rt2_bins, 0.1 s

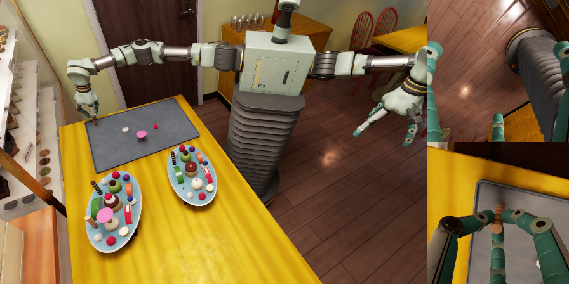R 214 -840 67, 4 -14 -99, -29 95 -14, 11, tips 0 -14 146, 12 7 147, -12 7 146. L 392 310 311, 0 0 -100, 35 -94 0, 142, tips 0 82 147, 71 -41 147, -71 -41 147. Base. Camera 939 -186 766, -67 -4 -74, -11 99 4

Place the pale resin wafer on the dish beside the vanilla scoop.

0 128 128 130 128 128 128 255 128 130 127 126 127 126 130 127 126 128 128 128 128 128 128 0 128 128 128 128 128 128 128 128 128 128 128 128
